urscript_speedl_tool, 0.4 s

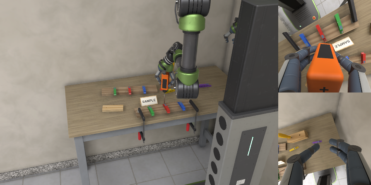R 572 677 1676, -8 87 49, 100 6 6, 25, tips 0 -22 145, 12 20 146, -12 21 146. L 148 857 1458, 1 100 1, -96 1 29, 36, tips 0 27 144, 12 -26 146, -12 -26 146. Base. Camera 1038, 0 53 85, 100 1 0

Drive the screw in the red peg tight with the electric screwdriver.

speedl(in_tool([0.000, 0.000, 0.000, 0.00, 0.00, 0.00]), a=5) # right
rq_move(205) # right
set_thumb([0.000, 0.000, 0.000]) # right
set_index([0.000, 0.000, 0.000]) # right
set_middle([0.000, 0.000, 0.000]) # right
speedl(in_tool([-0.001, 0.001, 0.003, 0.00, 0.00, 0.00]), a=5) # left
rq_move(213) # left
set_thumb([0.000, 0.000, 0.000]) # left
set_index([0.000, 0.000, 0.000]) # left
set_middle([0.000, 0.000, 0.000]) # left
set_base([0.000, 0.000, 0.000])
